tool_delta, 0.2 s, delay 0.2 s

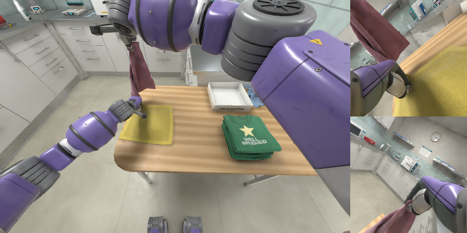R -186 201 516, -13 92 36, -31 -38 87, 0, tips 7 43 123, 19 54 125, 7 45 62, -10 43 56. L -198 499 442, -6 97 25, -3 25 -97, 0, tips 13 -48 120, 15 -62 126, 6 -43 71, -10 -40 63. Base. Head 0 52. Camera 1311, 0 78 62, 100 0 0

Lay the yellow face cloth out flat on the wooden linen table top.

R490499538501499502500t509515494i500486494m500500501r500500500 L500510520495500500500t502507503i501508498m500500499r500499500 B500500500
